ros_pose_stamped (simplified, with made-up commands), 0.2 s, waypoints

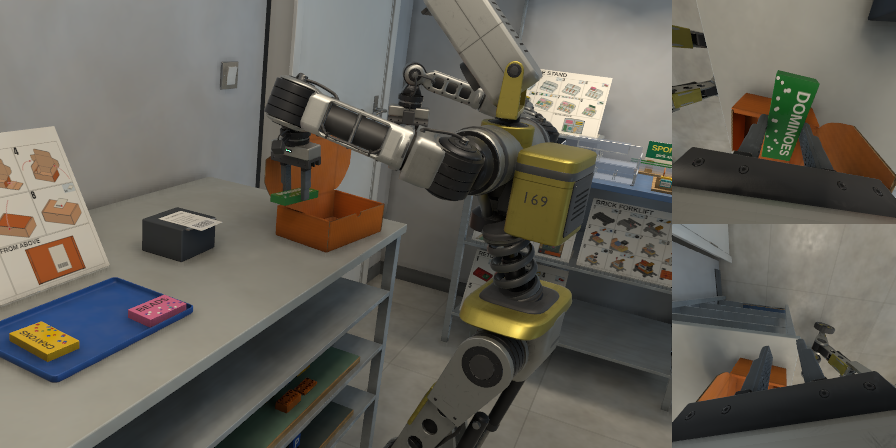R 443 -348 192, 0 0 -100, -88 -48 0, 35. L 484 82 131, -1 -13 -99, 100 -2 0, 43. Base. Camera -392 1252 540, 52 -80 -31, -82 -57 10
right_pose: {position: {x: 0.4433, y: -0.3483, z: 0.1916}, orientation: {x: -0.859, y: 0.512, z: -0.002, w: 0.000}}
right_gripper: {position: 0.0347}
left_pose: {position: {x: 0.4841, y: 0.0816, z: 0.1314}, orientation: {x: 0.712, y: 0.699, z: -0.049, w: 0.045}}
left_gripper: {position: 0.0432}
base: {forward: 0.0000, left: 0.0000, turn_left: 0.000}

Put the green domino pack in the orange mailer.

right_pose: {position: {x: 0.4431, y: -0.3484, z: 0.1914}, orientation: {x: -0.859, y: 0.512, z: -0.002, w: 0.001}}
left_pose: {position: {x: 0.4823, y: 0.0181, z: 0.1231}, orientation: {x: 0.717, y: 0.694, z: -0.047, w: 0.050}}
left_gripper: {position: 0.0316}
